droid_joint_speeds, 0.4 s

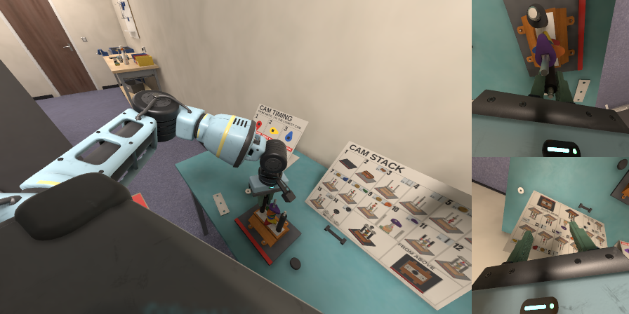R joints 121 58 -99 98 -77 98 -150, 446 -345 320, 0 0 -100, -18 98 0, 70. L joints 104 26 -111 102 92 -71 117, 424 98 119, -1 0 -100, -67 75 1, 18. Torso joints 513. Base. Camera 94 39 597, 68 35 -65, 46 -89 0

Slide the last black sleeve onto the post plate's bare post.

[0.00, 0.00, 0.00, -0.01, 0.00, 0.00, 0.00, 0.37, -0.01, 0.01, 0.01, -0.01, 0.00, 0.02, -0.02, 0.71, 0.000, 0.000, 0.000, 0.000]
